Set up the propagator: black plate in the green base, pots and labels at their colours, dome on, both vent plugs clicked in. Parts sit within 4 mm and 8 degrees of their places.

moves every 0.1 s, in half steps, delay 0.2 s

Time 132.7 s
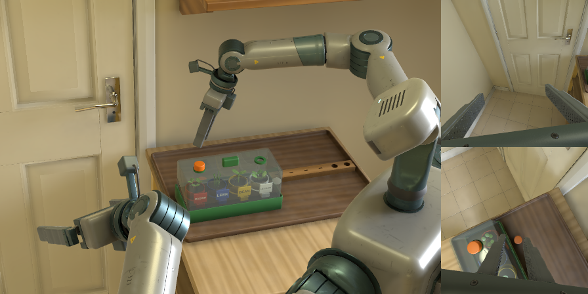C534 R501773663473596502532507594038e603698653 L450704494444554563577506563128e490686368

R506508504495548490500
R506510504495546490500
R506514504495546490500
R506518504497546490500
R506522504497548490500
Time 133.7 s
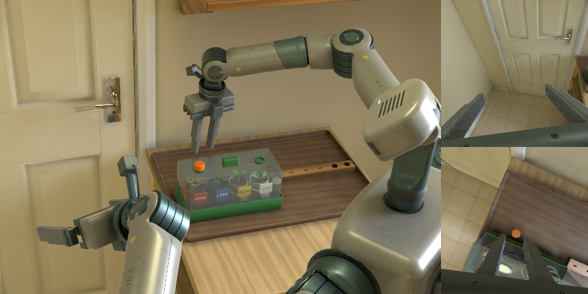C534 R502781664491599507586504550038e592696650 L450704493444554563577506563128e490686368

R504596502498528494500e465542492
R504586500e476542496
R504562500e484532497
R504534500
hold
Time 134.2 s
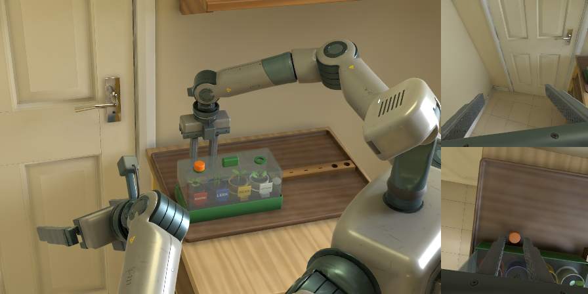C534 R503799665498600506595500530038e585704649 L450704494444554563577506563128e490686368

hold
hold
hold
R502514500
R502530500
R502540500
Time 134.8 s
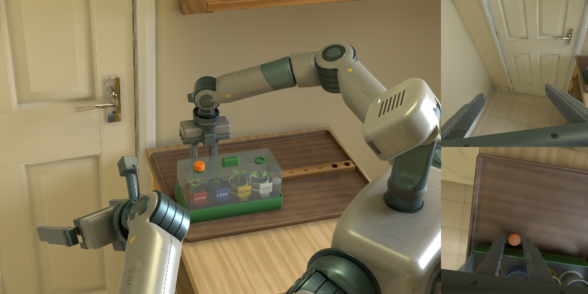C534 R503802665498600506595500530038e584706649 L450704493444554563577506563128e490686368

R502534500
R502520500
hold
hold
R502498500502500500462
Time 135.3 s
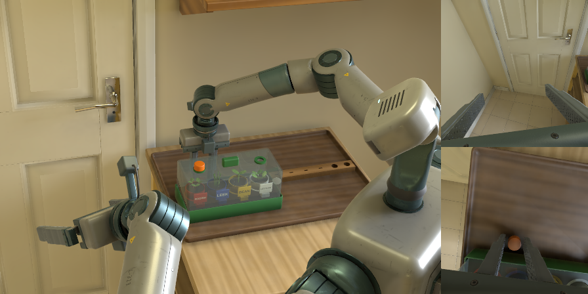C534 R503808665498600506595500530038e583710649 L450704494444554563577506563128e490686368

hold
hold
hold
R502494498
R502472498
R502444498
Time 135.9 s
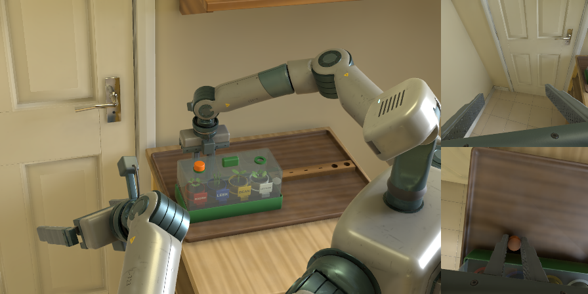C534 R503809665498600507595500530026e583710649 L450704493444554563577506563128e490686368

R502408500
R504380500
R512364497e522430499
R524362492e532428500
R549374485e554430504
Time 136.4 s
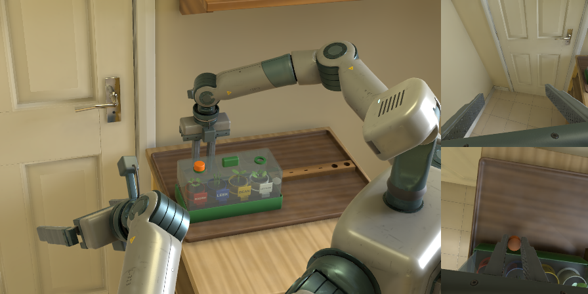C534 R503796665498600507595500530026e585703649 L450704494444554563577506563128e490686368

R577392477e579442511
R604424469e603456515
R624450464e619476518
R634474461e625488516
R634488459e625500512
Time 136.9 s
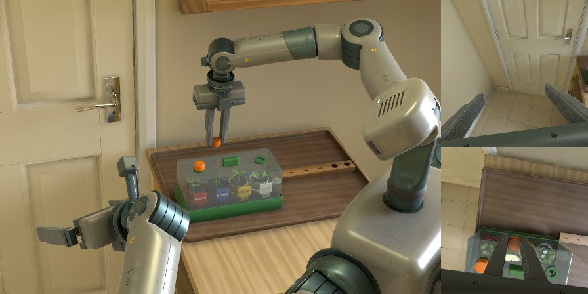C534 R513771661497600508595500530026e599689650 L450704493444554564577506563128e490686368

R614508464e601508507
R588524472
R553534484
R526538492
R508526497
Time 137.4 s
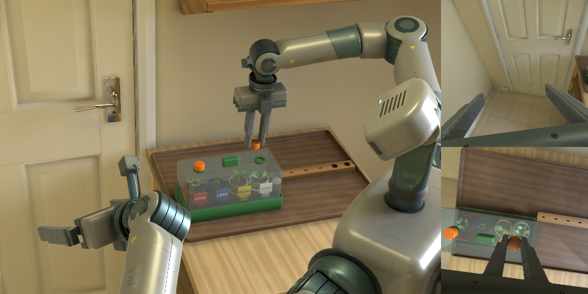C534 R538769654497600508595500530026e624689653 L450704493444554564577506563128e490686368

hold
R502502498
hold
hold
hold
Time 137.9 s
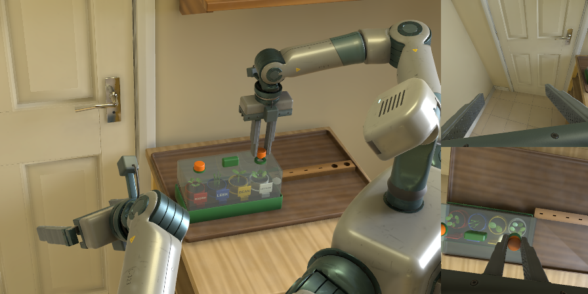C534 R541774653498600507595500530026e626691653 L450704494444554563577506563128e490686368

R500506500
R500512500
R502520500
R502522500
R502522500
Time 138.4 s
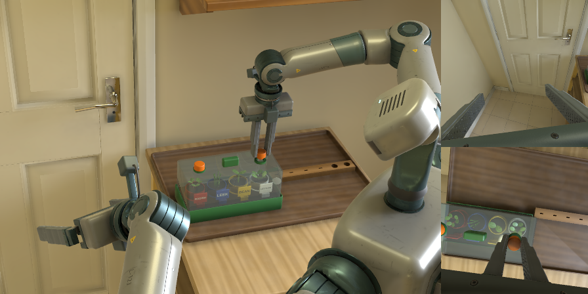C534 R541775653498600507595500530026e626691653 L450704494444554563577506563128e490686368

R502526500
R502532500
R502536500498500500500
R502536500
hold
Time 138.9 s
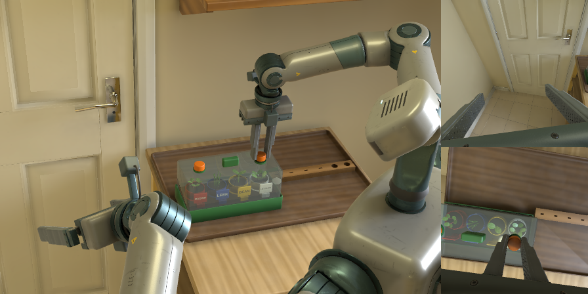C534 R541777653498600508595500530026e625693654 L451704493444553564577506563128e490686368

hold
hold
R502518500
R502510500
R502502500
